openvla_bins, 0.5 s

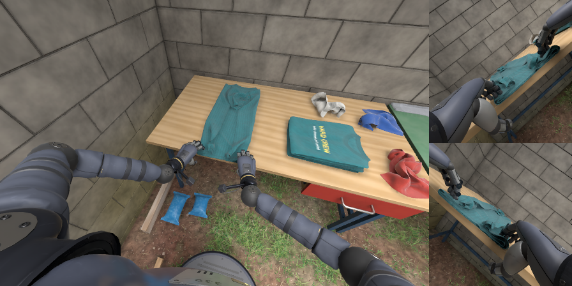R 118 98 776, 2 9 100, 2 -100 9, 60, tips 15 10 124, 21 85 126, 4 85 125, -13 85 122, -28 87 109. L -78 59 808, 30 15 94, -42 91 -1, 60, tips 15 -9 124, 21 -85 126, 4 -85 125, -12 -85 121, -28 -87 109. Base. Head 15 50. Camera 1452, 0 -64 -77

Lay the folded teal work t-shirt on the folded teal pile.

126 133 125 128 128 128 159 128 128 128 128 128 127 128 128 128 128 128 128 128 128 128 127 132 125 128 128 128 159 128 128 128 128 128 128 128 128 129 128 128 128 128 128 128 128 128 128 128 128
